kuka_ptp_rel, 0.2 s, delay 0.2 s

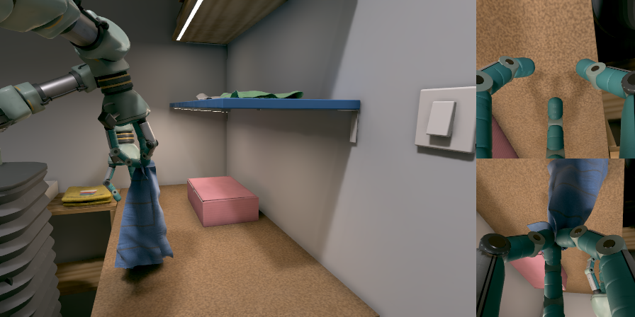R joints 124 42 -106 119 -102 87 98, 458 -149 270, 25 14 -96, -66 75 -6, 0, tips 0 -9 143, 7 4 143, -6 0 142. L joints 120 27 -127 122 -96 58 -96, 420 92 129, 6 -15 -99, -97 -26 -2, 48, tips 0 32 146, 28 -16 147, -28 -16 147. Torso joints 309. Base. Camera 458 -804 385, 31 94 -17, 95 -31 1

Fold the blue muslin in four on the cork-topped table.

R: PTP_REL {A1 2.88, A2 -0.41, A3 0.13, A4 -0.91, A5 1.80, A6 0.79, A7 -1.71}
R: GRIP(8.9)
L: PTP_REL {A1 0.22, A2 0.39, A3 -0.10, A4 0.40, A5 -0.06, A6 0.06, A7 -0.06}
L: GRIP(48.6)
